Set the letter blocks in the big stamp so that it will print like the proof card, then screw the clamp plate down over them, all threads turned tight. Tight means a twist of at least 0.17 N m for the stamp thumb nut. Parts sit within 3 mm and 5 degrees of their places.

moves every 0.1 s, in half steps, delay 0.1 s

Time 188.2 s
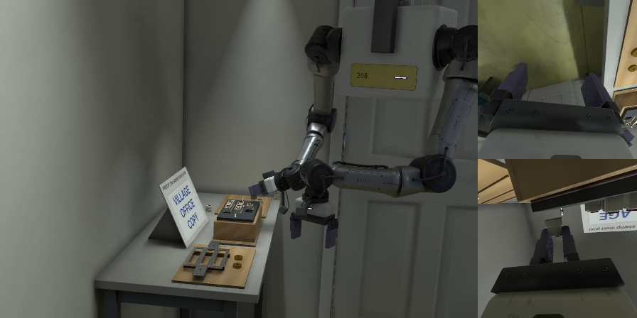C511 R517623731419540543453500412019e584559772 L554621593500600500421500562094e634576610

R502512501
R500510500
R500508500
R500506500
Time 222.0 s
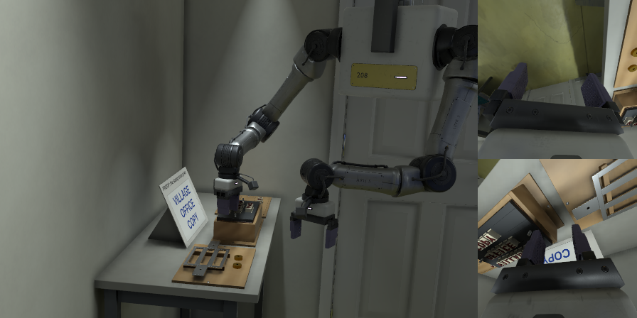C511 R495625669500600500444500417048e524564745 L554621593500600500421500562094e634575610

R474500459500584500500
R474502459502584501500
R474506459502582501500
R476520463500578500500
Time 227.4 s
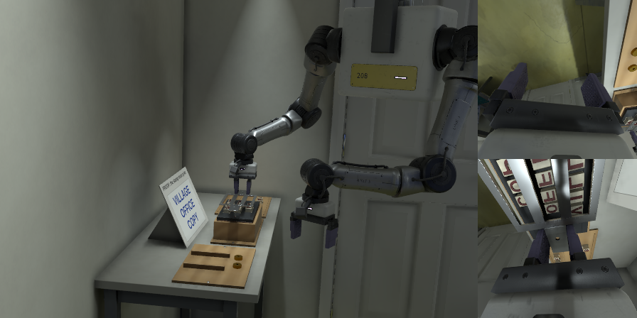C511 R508625729500600500401500514032e567554778 L554621593500600500421500562094e634576610

R503514508
R500514500
R501508498
hold
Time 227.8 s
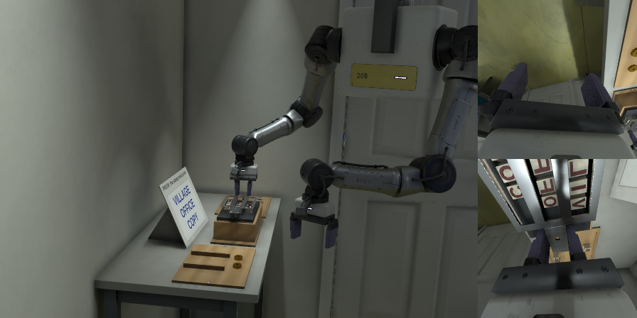C511 R509628731500600500401500514032e568553779 L554621593500600500421500562094e634576610

hold
R498500499
hold
hold
R500504500
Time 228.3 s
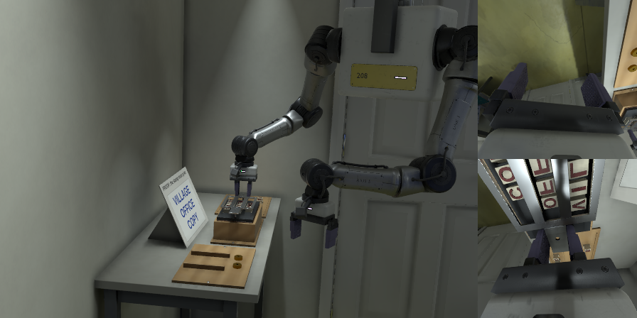C511 R509628731500600500401500514032e568554779 L554621593500600500421500562094e634576610

R500508500
R500510500
R500508500
hold
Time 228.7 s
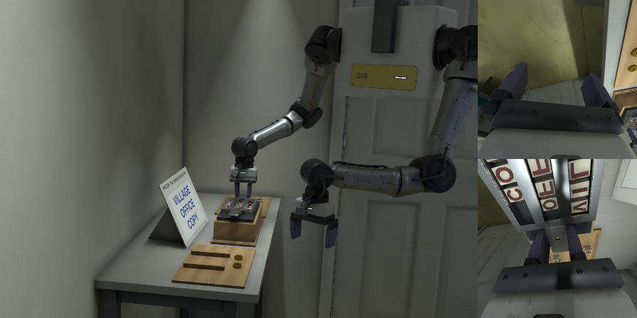C511 R509630731500600500401500514032e568554779 L554621593500600500421500562094e634576610

R497502501
hold
R498500499
R501500498
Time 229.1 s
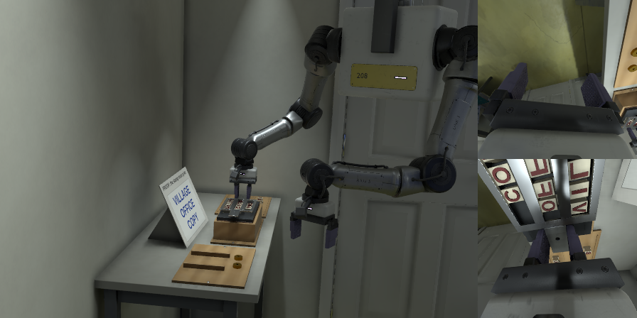C511 R508630731500600500401500514032e568554778 L554621593500600500421500562094e634576610

R503500499
hold
R502500501
hold
R499500502
hold
R497500501
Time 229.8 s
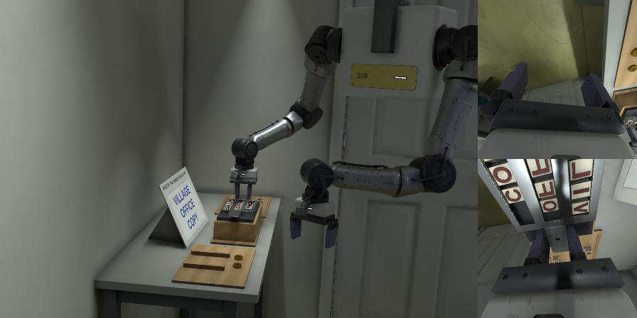C511 R509630731500600500401500514032e568554778 L554621593500600500421500562094e634576610

hold
R498500499
R499500497
R501502498
hold
R502500501
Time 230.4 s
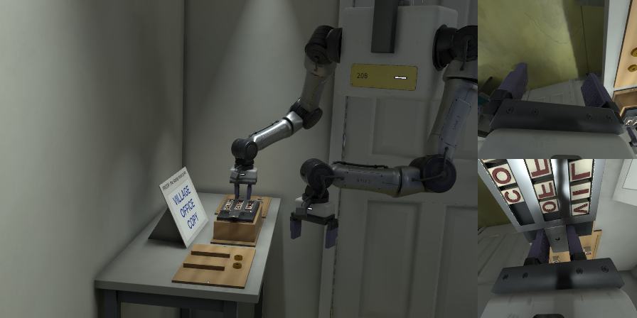C511 R509631731500600500401500514032e568555778 L554621593500600500421500562094e634576610

R502502501
R500506500
R498510499
R498510499
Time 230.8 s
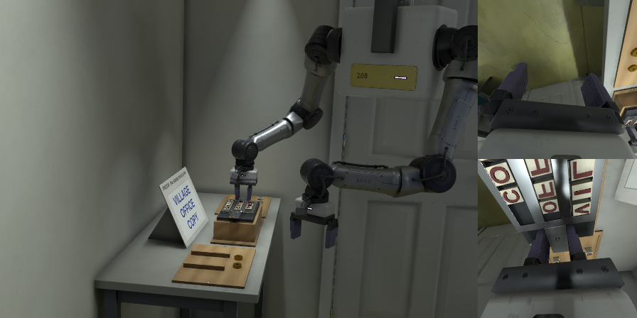C511 R509632731500600500401500514032e568555778 L554621593500600500421500562094e634576610

R498508499
hold
R500502500
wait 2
R500502500500500500510
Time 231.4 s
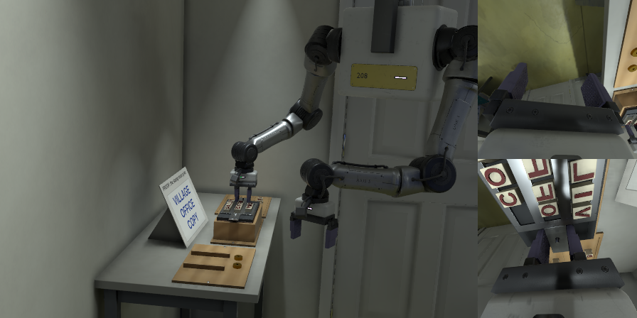C511 R509633731500600500401500514032e568555777 L554621593500600500421500562094e634576610

R500502500500500500509
hold
hold
R500500500
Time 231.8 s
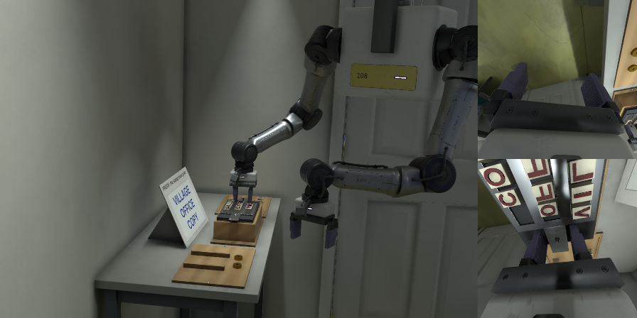C511 R509633731500600500401500514042e568555777 L554621593500600500421500562094e634576610

R500492500
R501480498
R499464493500498500500
R498458481500492500500
R497468458500484500500e480502494
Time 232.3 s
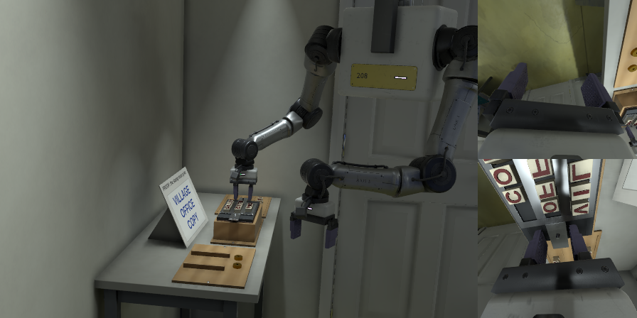C511 R509629730500600500401500513041e568554779 L554621593500600500421500562094e634576610

R496482428500474500500e465518480
R494494398500462500500e444530465
R492498379500454500500
R492500372500452500500
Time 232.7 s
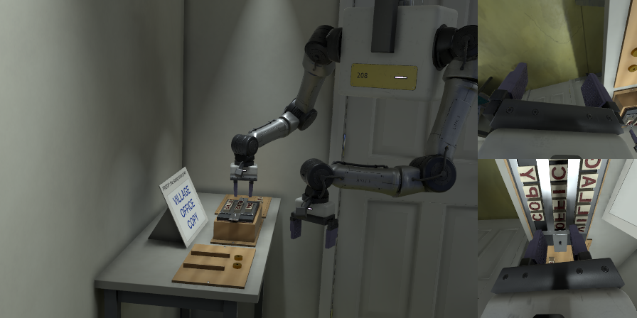C511 R508625717500600500400500495041e561557775 L554621593500600500421500562094e634575610

R492500370500452500500
R492500368500452500500e428542418
R492498368498450499500e434540410
R492498368498450499500e438536403
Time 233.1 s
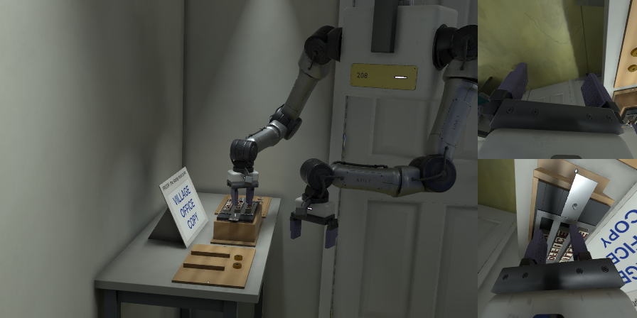C511 R507625690499600501408500462041e545565761 L554621593500600500421500562094e634575610

R493500368498450499500e443530397
R493508368500452500500e449526389
R492520370500452500500e457522386
R492538379500454500500e468518387
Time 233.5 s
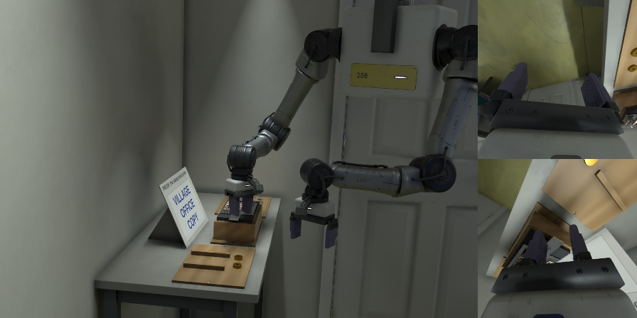C511 R506625662500600500427500431041e534571739 L554621593500600500421500562094e634575610

R494554393498460499500
R497564422498470499500
R499564450500482500500
R500550478500492500500
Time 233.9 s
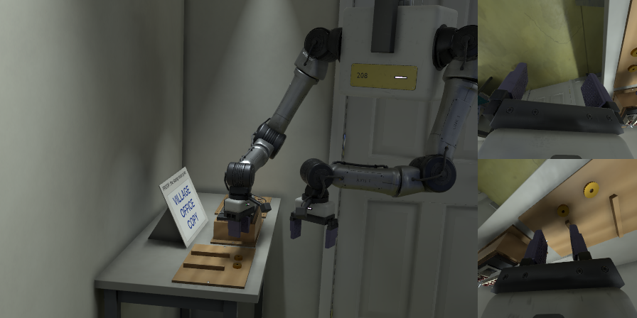C511 R505636640500600500450500413041e529574717 L554621593500600500421500562094e634575610

R502530492
R499514502
hold
hold
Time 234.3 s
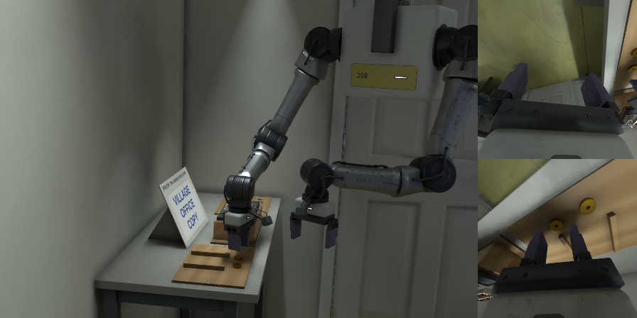C511 R505643637500600501453501412041e530575712 L554621593500600500421500562094e634575610

hold
R500502500500488500500
R502504501500476500500
R502506501500474500500
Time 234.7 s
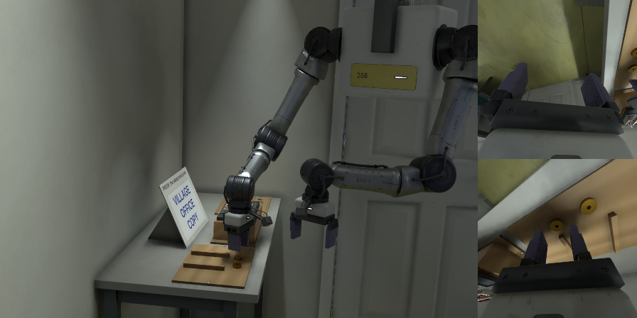C511 R505643637500600500456501410041e530575712 L554621593500600500421500562094e634575610

R502512501500480500500
R500522500
R500530500498496499500
R500530500
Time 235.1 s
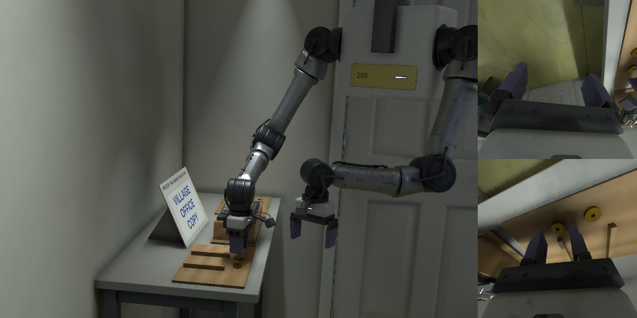C511 R505646638500600501469501405041e528574711 L554621593500600500421500562094e634575610

R500524500499500502500
R501516498
R501510498
hold
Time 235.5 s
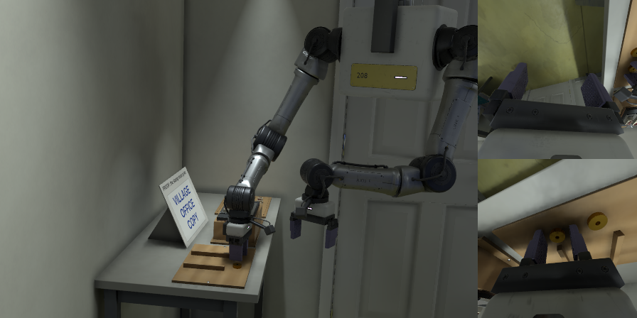C511 R505651637500600500469500405041e529575710 L554621593500600500421500562094e634575610

hold
R500500500500500500460
hold
hold
hold
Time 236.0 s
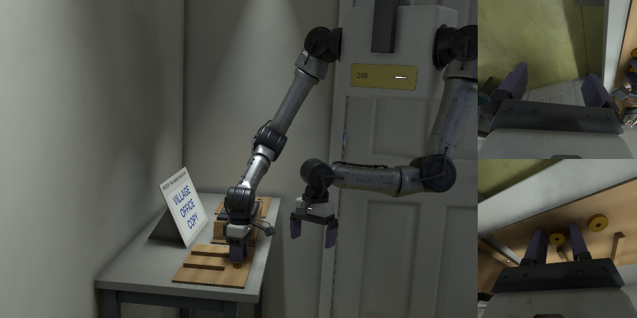C511 R505652637500600500469500405040e529575709 L554621593500600500421500562094e634575610

hold
hold
hold
hold
R500492500
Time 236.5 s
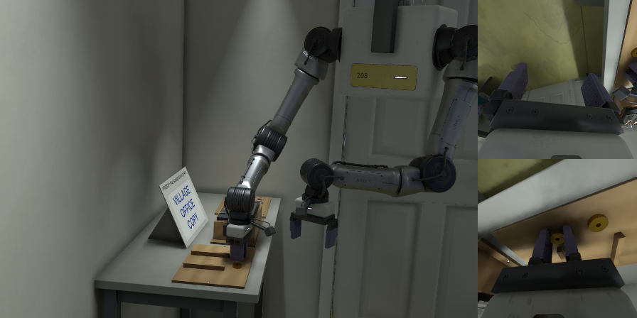C511 R505652637500600500469500405022e529575709 L554621593500600500421500562094e634575610

R500480500
R499462506500494500500
R498444513500488500500
R497426528501474498500
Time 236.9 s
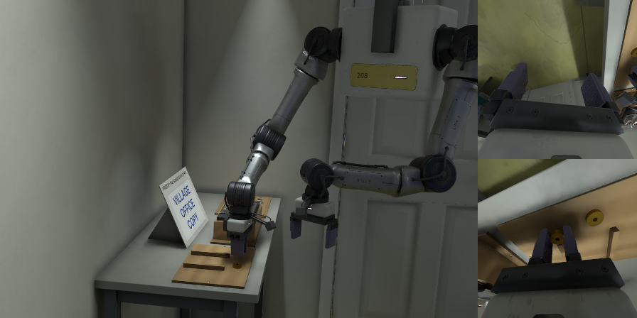C511 R506646638500600500472500404022e528574712 L554621593500600500421500562094e634575610

R497418541501458498500e465474563
R497418559500442500500
R496426570500430500500
R496444577501424498500
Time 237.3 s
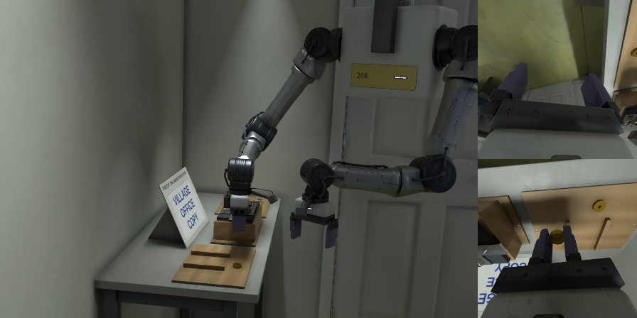C511 R505630647499600499504499400022e521569724 L554621593500600500421500562094e634576610

R495460576501422498500
R496480577501422498500
R497492575500422500500e470440563
R496498577500422500500
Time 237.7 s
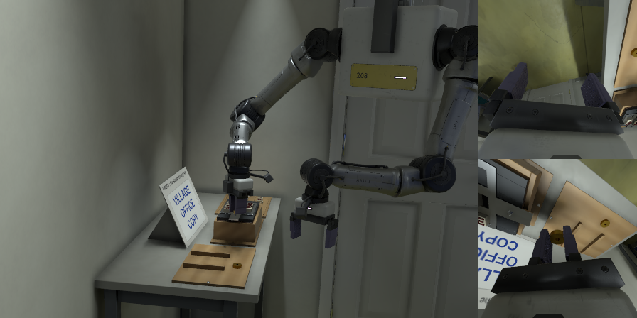C511 R504622663500600500556500417022e510556740 L554621593500600500421500562094e634576610

R497500575500424500500
R494500569500430500500
R495500558500440500500
R499502542501456498500
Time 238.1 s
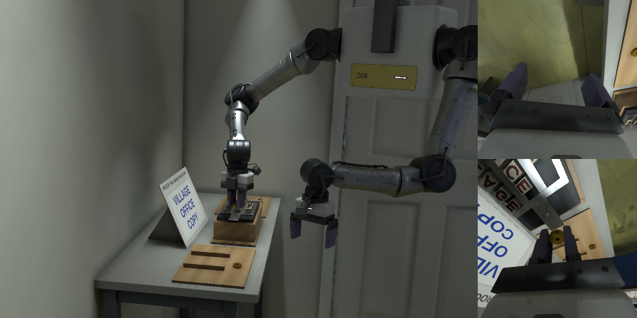C511 R502622678500600500590500457022e505543751 L554621593500600500421500562094e634576610

R500504527501472498500
R498508513500486500500
R500512504
R500512500
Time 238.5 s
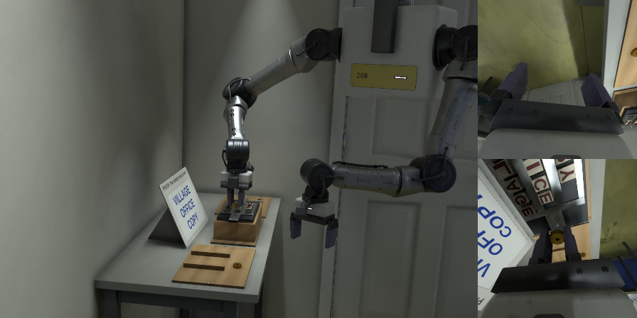C511 R502623683500600500597500474022e503537754 L554621593500600500421500562094e634576610

R500508500
R500504500
R500502500
hold
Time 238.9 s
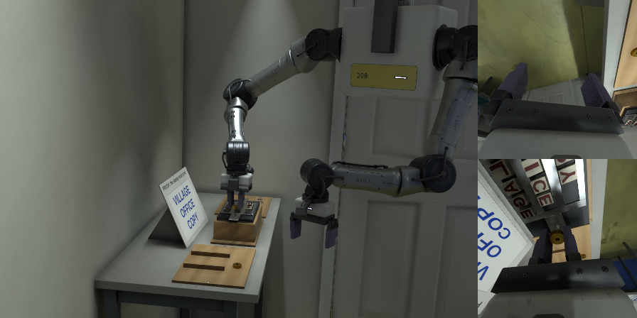C511 R502625683500600500597500474022e503538754 L554621593500600500421500562094e634576610

hold
hold
R500504500
R500508500
R500510500
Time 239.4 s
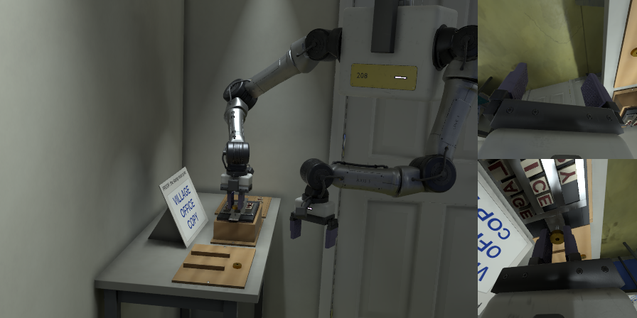C511 R502626683500600500597500474022e503538754 L554621593500600500421500562094e634576610

R500510500
R500512500
R500512500
R500510500
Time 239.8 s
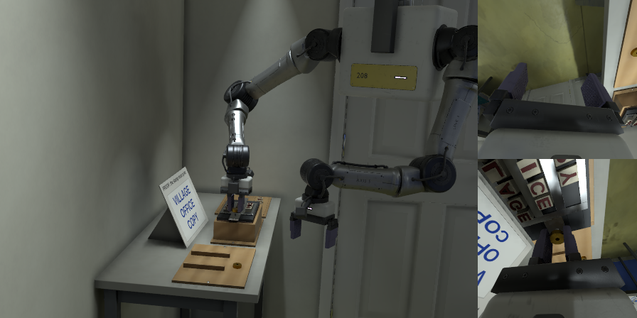C511 R502628683500600500597500474022e504540753 L554621593500600500421500562094e634576610

R498508499
R498506499
hold
hold
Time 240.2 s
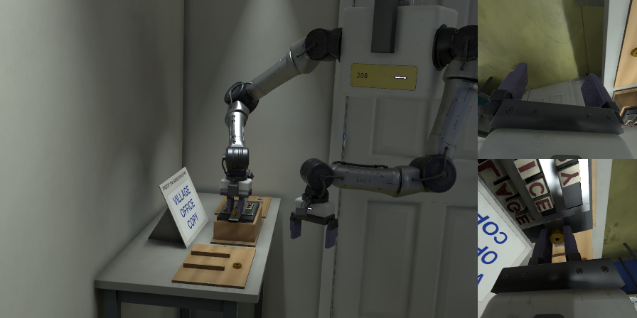C511 R502630683500600500597500474022e505541753 L554621593500600500421500562094e634576610

R498500499
R501500498
hold
R503502499
R504502502
hold
R501502503
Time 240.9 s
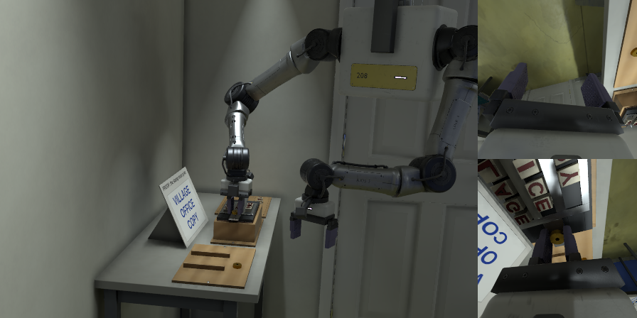C511 R502630683500600500597500474022e505541753 L554621593500600500421500562094e634576610

R499504502
R498506499
hold
hold
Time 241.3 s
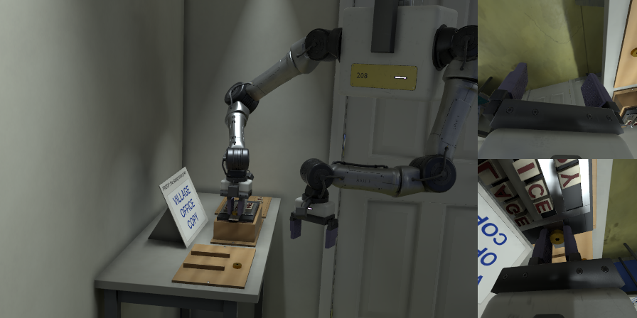C511 R502631683500600500597500474022e505542753 L554621593500600500421500562094e634576610

hold
R500500500500548500500e517514506
R500500500500598500500
R500500500500622500500
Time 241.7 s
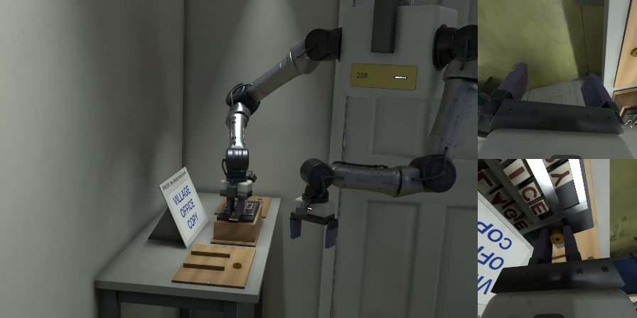C511 R502631683500600500588500453022e506543753 L554621593500600500421500562094e634576610

R500500500500622500500
R500500500500622500500e544536511
R500500500500622500500
R500500500500622500500
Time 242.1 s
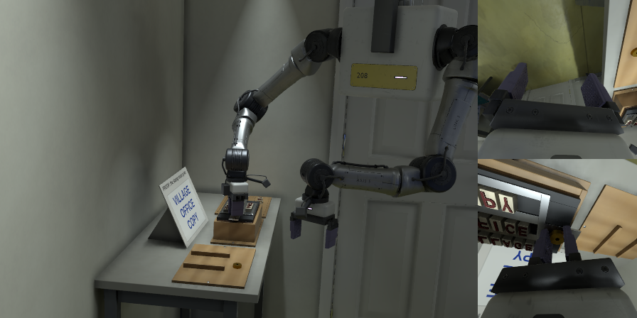C511 R502631683500600500521500402022e513549756 L554621593500600500421500562094e634575610

R500500500500622500500e559544503
R500500500500622500500
R500500500500624500500
R500500500500622500500e572550487
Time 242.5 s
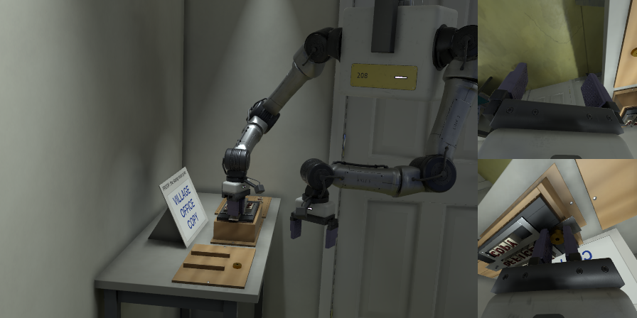C511 R502631683500600500438500422022e525558757 L554621593500600500421500562094e634575610

R500500500500622500500
R500500500500622500500
R500500500500622500500e583552462
R501500498500622500500
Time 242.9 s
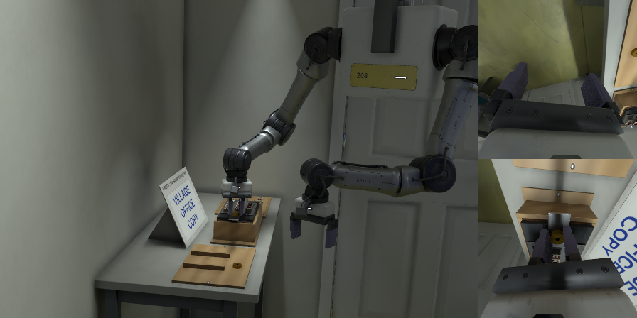C511 R502631683500600500400500498022e540568753 L554621593500600500421500562094e634576610

R501500498500624500500
R500500500500624500500
R500500500500622500500
R501500498500620500500
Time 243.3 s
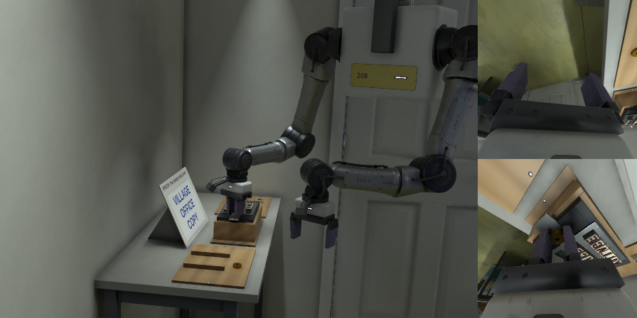C511 R502631683500600500435500576022e557577743 L554621593500600500421500562094e634576610

R501500498500622500500
R501500498500622500500
R501500498500622500500
R501500498500622500500
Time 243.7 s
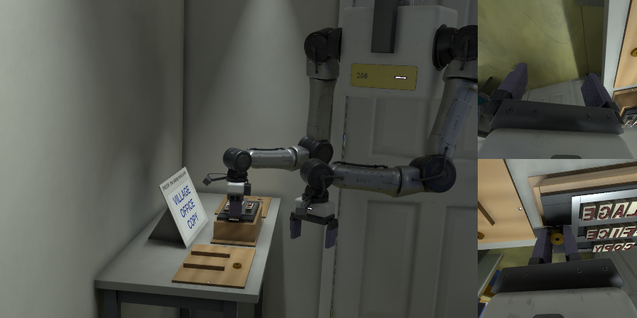C511 R502631683500600500517500598022e571583726 L554621593500600500421500562094e634576610

R501500498500622500500
R499500497500622500500
R501500498500606500510e521494419
R499500497500524500509
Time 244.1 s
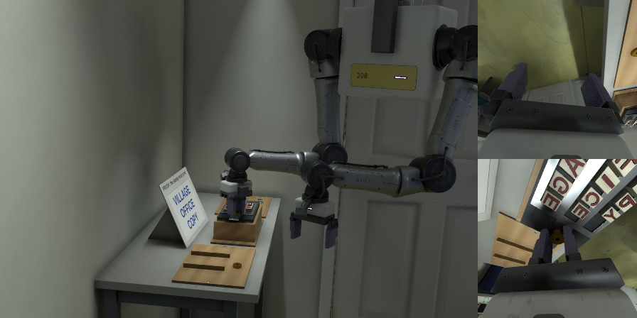C511 R502631683500600500587500550022e581584706 L554621593500600500421500562094e634576610

R498500499500434500500e482504565
R498500499499386502500
R497498501499374502500
R497498496498374499500
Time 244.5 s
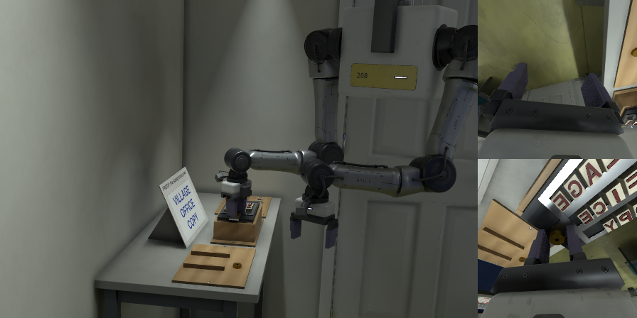C511 R502631683500600500558500582031e579584713 L554621593500600500421500562094e634575610

R499498497498374499500
R498500499498374499500
R498500499500374500500
R498500499500376500500
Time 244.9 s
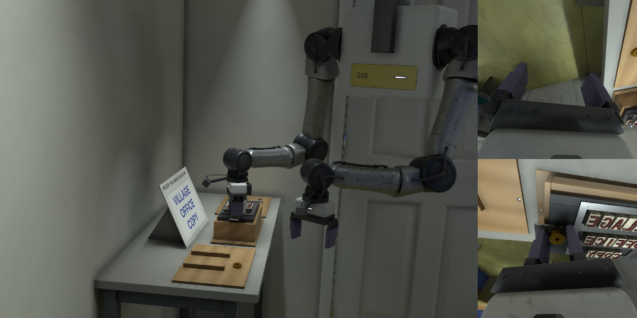C511 R502631683500600500473500596031e568582732 L554621593500600500421500562094e634575610

R499498497498376499500
R500498500498374499500
R498498499498374499500
R499500497498376499500
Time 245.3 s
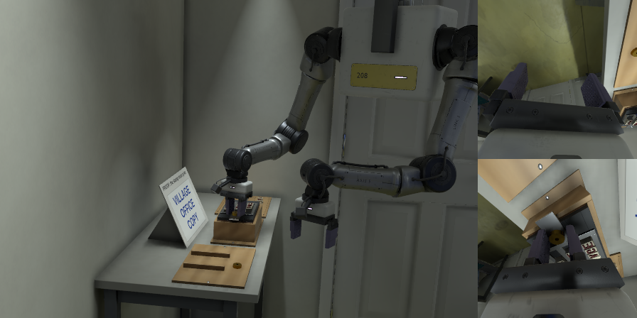C511 R502631683500600500408500539031e552574747 L554621593500600500421500562094e634575610

R501500498500376500500
R500498500500376500500
R500498500498376499500e425450520
R498498499498378499500
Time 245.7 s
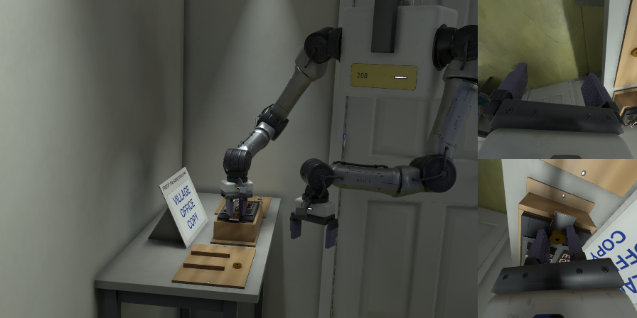C511 R502631683500600500412500453031e534564755 L554621593500600500421500562094e634575610

R500500500500378500500
R498500499500378500500e437454499
R500500500501376498500
R500500500501376498500
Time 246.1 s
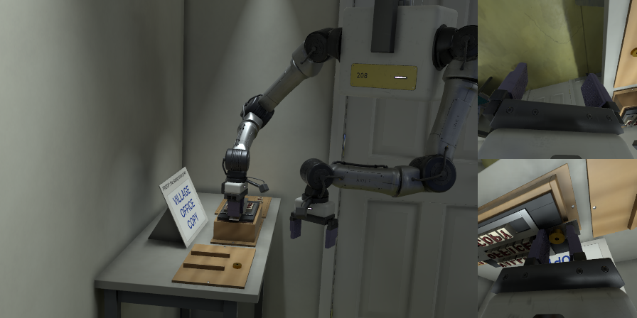C511 R502631683500600500480500402031e520554756 L554621593500600500421500562094e634575610

R500498500498376499500e454464492
R500498500498376499500
R502500501500376500500
R500500500500376500500
